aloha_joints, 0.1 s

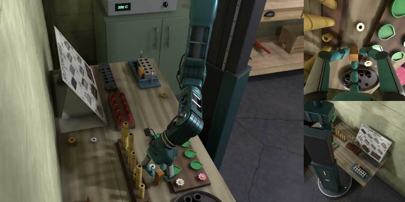R joints -37 2 97 -39 -89 -105, 392 139 878, 0 0 -100, -76 66 0, 32, tips 0 -25 152, 21 12 152, -21 12 152. Torso joints 811. Base. Camera 910 544 1741, -57 -51 -64, -70 71 6
[-0.641, 0.035, 1.686, -0.685, -1.546, -1.829, 0.22, 0.000, -0.025, 0.152, 0.021, 0.012, 0.152, -0.021, 0.012, 0.152, 0.811, 0.000, 0.000, 0.000]

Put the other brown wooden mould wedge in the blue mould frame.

[-0.641, 0.035, 1.686, -0.685, -1.546, -1.829, 0.16, 0.000, -0.021, 0.152, 0.017, 0.010, 0.152, -0.017, 0.010, 0.152, 0.811, 0.000, 0.000, 0.000]
